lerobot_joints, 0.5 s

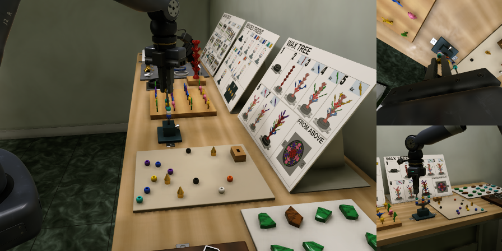R joints -10 45 67 0 68 -13, 590 92 140, 0 -1 -100, 39 -92 0, 12. Torso joints 546. Base. Camera 102 -608 420, 57 70 -43, 77 -63 -1
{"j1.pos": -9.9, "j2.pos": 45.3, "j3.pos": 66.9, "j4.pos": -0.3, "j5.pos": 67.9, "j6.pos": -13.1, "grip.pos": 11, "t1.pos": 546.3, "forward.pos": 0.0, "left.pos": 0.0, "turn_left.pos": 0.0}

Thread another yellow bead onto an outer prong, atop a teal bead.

{"j1.pos": -9.8, "j2.pos": 46.8, "j3.pos": 68.2, "j4.pos": 0.0, "j5.pos": 64.9, "j6.pos": -13.3, "grip.pos": 22, "t1.pos": 546.4, "forward.pos": 0.2, "left.pos": 0.0, "turn_left.pos": 0.0}
